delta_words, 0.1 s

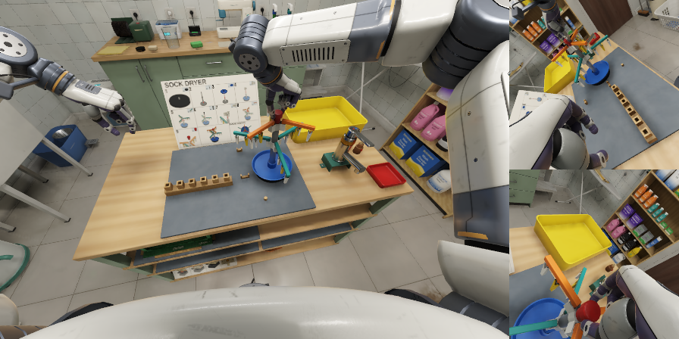R 73 302 471, 0 100 0, 80 0 60, 13, tips 14 27 124, 16 65 125, 7 45 63, -10 43 55, -22 42 51. L -381 314 397, 0 100 0, -98 0 -20, 14, tips 15 -26 124, 15 -67 125, 6 -43 74, -10 -41 66, -21 -39 60. Camera 596, 0 78 63, 100 0 0

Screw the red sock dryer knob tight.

R left 1 near 1 cw 2 close 13t510531488i505470487r500500500l500500500 L right 0 close 1t500500500i500500500m500500500r500500500l500500499
